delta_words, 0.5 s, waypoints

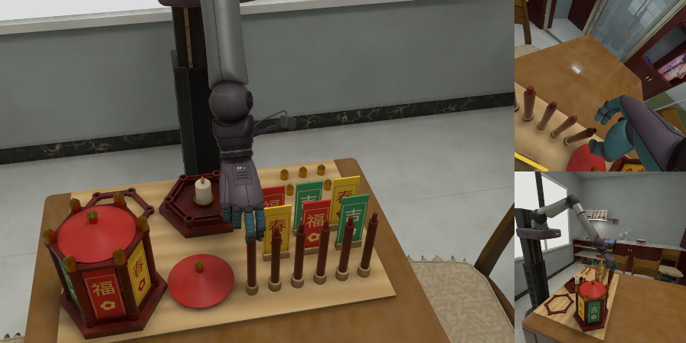R -12 756 716, 0 100 0, 19 0 -98, 35, tips 15 22 124, 24 71 125, 6 71 126, -10 40 66, -22 40 59. Base. Camera 1756, 0 65 76, 100 0 0

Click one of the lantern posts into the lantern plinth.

R down 82 near 1 tipaway 0 close 15t500507500i499493500m500489500r500500500l500500500 B500501500
